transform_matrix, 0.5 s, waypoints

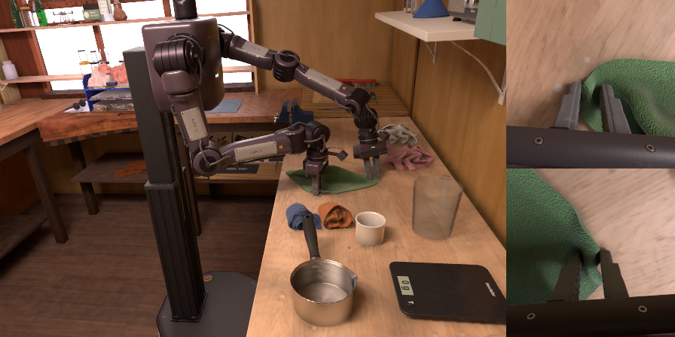R 453 -83 895, 0 0 -100, -34 -94 0, 20. L 656 17 897, 13 -29 -95, -91 -42 0, 20. Base. Camera 408 -1233 1514, -13 90 -42, 99 11 -7
right matrix: 0.942 -0.336 0.003 0.453 -0.336 -0.942 0.001 -0.083 0.002 -0.002 -1.000 0.895; gripper: 0.020
left matrix: 0.402 -0.907 0.128 0.656 -0.861 -0.422 -0.285 0.017 0.313 0.004 -0.950 0.897; gripper: 0.020
base: 0.000 0.000 0.000

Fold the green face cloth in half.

right matrix: 0.942 -0.335 -0.002 0.454 -0.335 -0.942 -0.005 -0.080 0.000 0.005 -1.000 0.891; gripper: 0.008
left matrix: 0.399 -0.908 0.130 0.652 -0.864 -0.419 -0.280 0.017 0.309 0.000 -0.951 0.892; gripper: 0.008
